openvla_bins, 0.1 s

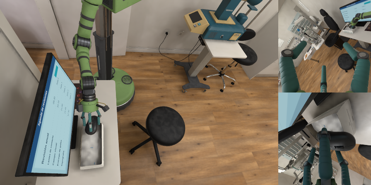R -250 174 760, -2 96 28, -23 -27 93, 70. L 272 -529 648, -28 92 -28, -94 -19 29, 102. Camera 1685, 17 -51 -84

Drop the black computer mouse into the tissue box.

128 133 125 127 128 129 136 128 128 128 128 128 128 255
